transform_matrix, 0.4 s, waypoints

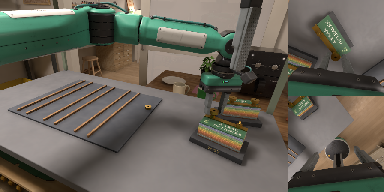R 498 -60 334, 0 0 -100, 0 -100 0, 110. L 730 171 108, 0 0 -100, -91 41 0, 36. Base. Camera 269 -131 387, 48 76 -43, 86 -51 4
right matrix: 1.000 0.000 -0.002 0.498 0.000 -1.000 -0.001 -0.060 -0.002 0.001 -1.000 0.334; gripper: 0.110
left matrix: -0.414 -0.910 -0.001 0.730 -0.910 0.414 -0.003 0.171 0.003 -0.001 -1.000 0.108; gripper: 0.036
base: 0.000 0.000 0.000

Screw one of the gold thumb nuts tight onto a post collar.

right matrix: 1.000 0.000 -0.001 0.498 0.000 -1.000 -0.002 -0.060 -0.001 0.002 -1.000 0.334
left matrix: 0.470 -0.883 -0.002 0.730 -0.883 -0.470 0.001 0.172 -0.002 0.001 -1.000 0.108
